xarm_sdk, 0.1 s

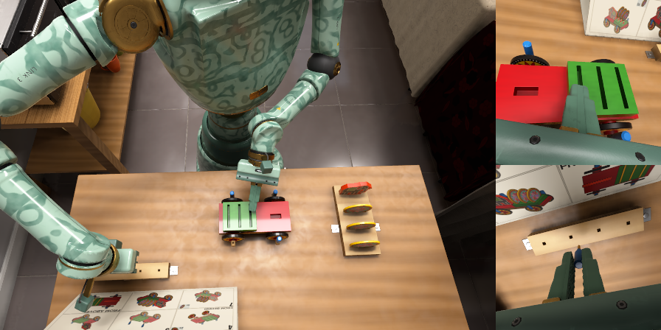R 327 -521 105, 0 0 -100, -55 -84 0, 11. L 372 -169 90, 57 -56 -60, -70 -72 0, 0. Base. Camera 558 -326 885, -34 25 -91, 56 83 1
right.set_servo_cartesian([327.4, -520.8, 104.5, -180.0, 0.0, -33.2])
right.set_gripper_position(84)
left.set_servo_cartesian([372.5, -169.1, 90.1, 180.0, -53.0, -44.2])
left.set_gripper_position(0)
base.move(0.0, 0.0, 0.0)

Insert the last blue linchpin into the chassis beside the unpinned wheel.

right.set_servo_cartesian([346.9, -472.5, 115.1, -180.3, 0.3, -32.7])
right.set_gripper_position(0)
left.set_servo_cartesian([373.0, -167.3, 79.9, 180.1, -51.5, -44.3])
base.move(0.1, 0.0, 0.0)
